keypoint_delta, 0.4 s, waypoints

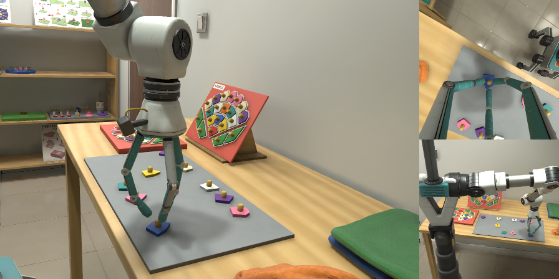R -72 300 589, 0 100 1, -46 0 89, 22, tips 0 -18 200, 15 9 200, -15 8 200. Base. Camera 1125, 2 26 96, 100 -6 0

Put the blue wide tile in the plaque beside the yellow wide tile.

R500517501498499502502500494i500500500m500500500 B500500500
